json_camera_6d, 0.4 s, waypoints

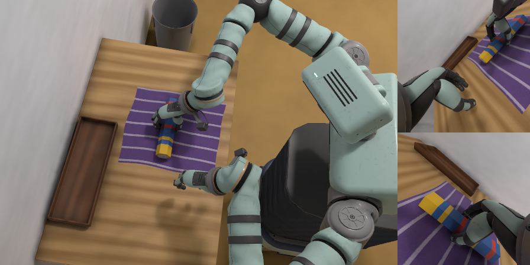R -92 -14 1071, -11 54 83, -99 -15 -3, 35, tips 13 13 104, 18 62 105, 3 61 105. L -16 137 949, -9 39 92, 98 18 2, 30, tips 13 -18 104, 18 -60 105, 4 -61 105. Base. Camera 1762, 9 -40 -91
{"right": {"position": [-0.092, -0.014, 1.071], "rotation": [-0.113, 0.824, -0.555, -0.988, -0.154, -0.027], "gripper": 0.035, "thumb": [0.013, 0.013, 0.104], "index": [0.018, 0.062, 0.105], "middle": [0.003, 0.061, 0.105]}, "left": {"position": [-0.016, 0.137, 0.949], "rotation": [0.156, -0.903, 0.400, 0.983, 0.180, 0.021], "gripper": 0.030, "thumb": [0.013, -0.018, 0.104], "index": [0.018, -0.060, 0.105], "middle": [0.004, -0.061, 0.105]}, "base": [0.000, 0.000, 0.000]}

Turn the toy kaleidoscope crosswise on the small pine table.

{"right": {"position": [-0.092, -0.013, 1.073], "rotation": [-0.114, 0.824, -0.555, -0.988, -0.154, -0.027], "gripper": 0.028, "thumb": [0.013, 0.016, 0.105], "index": [0.017, 0.060, 0.105], "middle": [0.003, 0.060, 0.105]}, "left": {"position": [-0.014, 0.135, 0.952], "rotation": [0.156, -0.903, 0.400, 0.984, 0.180, 0.021], "gripper": 0.030, "thumb": [0.013, -0.018, 0.104], "index": [0.018, -0.061, 0.105], "middle": [0.004, -0.061, 0.105]}, "base": [0.000, 0.000, 0.000]}
